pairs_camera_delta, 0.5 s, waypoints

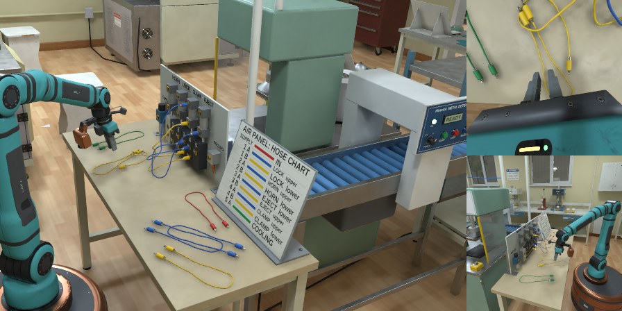R -492 -37 2085, 13 82 56, 69 33 -64, 16. Camera 984, 5 -90 -44

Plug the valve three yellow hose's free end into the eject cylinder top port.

position x=+1 y=+51 z=+36 rotation rx=+0.6 ry=-1.2 rz=+0.9
